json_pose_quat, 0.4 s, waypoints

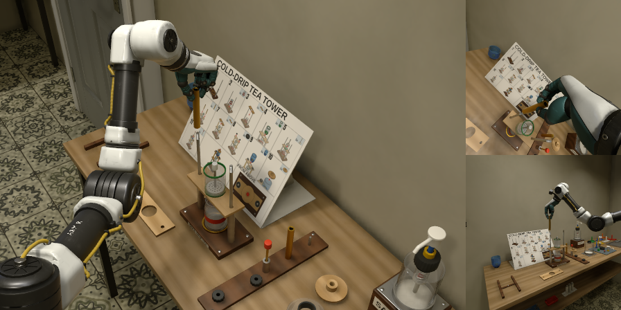R 619 -357 396, 2 -4 -100, 80 -60 4, 7, tips 15 35 124, 23 56 125, 6 57 125, -11 43 56, -22 41 51. Base. Camera -412 -498 1148, 74 4 -67, 6 -100 0
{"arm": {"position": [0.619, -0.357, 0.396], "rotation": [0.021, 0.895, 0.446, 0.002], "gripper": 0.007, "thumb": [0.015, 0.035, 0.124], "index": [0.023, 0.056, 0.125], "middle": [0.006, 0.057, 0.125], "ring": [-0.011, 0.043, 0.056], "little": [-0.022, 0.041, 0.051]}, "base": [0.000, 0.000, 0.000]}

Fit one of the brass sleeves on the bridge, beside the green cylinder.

{"arm": {"position": [0.619, -0.356, 0.305], "rotation": [0.025, 0.894, 0.446, -0.010], "gripper": 0.000, "thumb": [0.014, 0.052, 0.118], "index": [0.022, 0.049, 0.122], "middle": [0.005, 0.047, 0.120], "ring": [-0.011, 0.043, 0.055], "little": [-0.021, 0.041, 0.051]}}
